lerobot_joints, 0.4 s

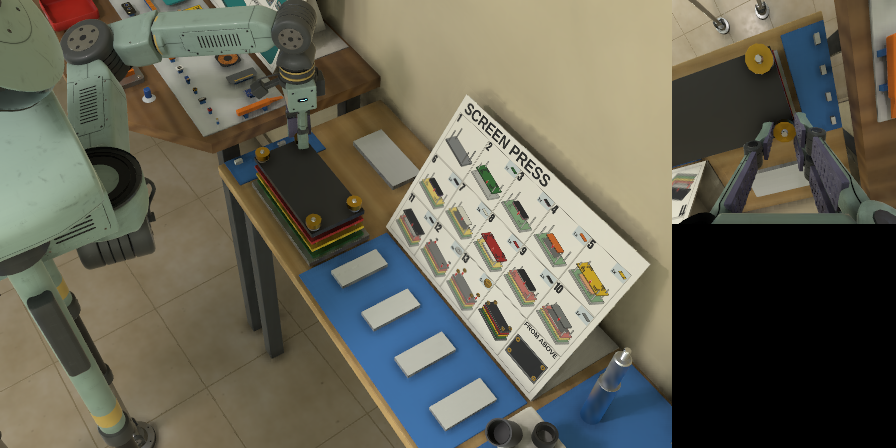R joints -78 97 75 115 77 100 159, 629 144 103, 0 0 -100, 30 95 0, 25. Torso joints 530. Camera 154 -799 1099, 32 55 -77, 86 -51 -1
{"j1.pos": -78.1, "j2.pos": 97.5, "j3.pos": 75.5, "j4.pos": 115.1, "j5.pos": 76.7, "j6.pos": 99.6, "j7.pos": 158.6, "grip.pos": 21, "t1.pos": 529.6}

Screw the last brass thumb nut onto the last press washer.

{"j1.pos": -78.1, "j2.pos": 97.5, "j3.pos": 75.5, "j4.pos": 115.2, "j5.pos": 76.7, "j6.pos": 99.6, "j7.pos": 158.6, "grip.pos": 30, "t1.pos": 529.6}
